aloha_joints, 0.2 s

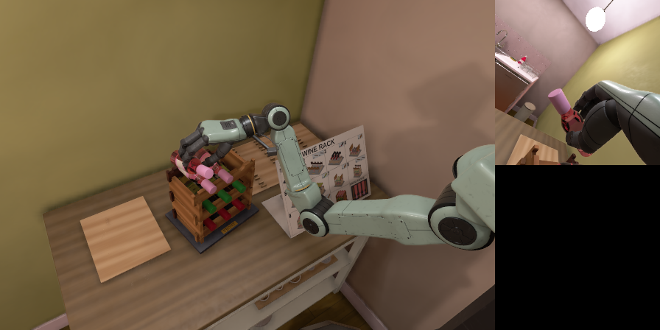R joints -31 40 107 58 -87 -31, 488 503 367, 1 63 -77, -7 77 63, 38, tips 20 27 148, 30 86 150, 8 84 149, -13 51 67. Torso joints 632. Base. Camera -182 585 1012, 68 -24 -70, -28 -96 6
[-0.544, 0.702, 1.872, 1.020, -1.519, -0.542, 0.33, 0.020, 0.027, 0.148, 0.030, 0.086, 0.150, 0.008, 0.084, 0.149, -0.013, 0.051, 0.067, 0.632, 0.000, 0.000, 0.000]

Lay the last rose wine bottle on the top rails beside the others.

[-0.455, 0.721, 1.852, 1.085, -1.566, -0.694, 0.20, 0.022, 0.060, 0.139, 0.028, 0.068, 0.146, 0.007, 0.070, 0.145, -0.013, 0.051, 0.067, 0.633, 0.000, 0.000, 0.000]
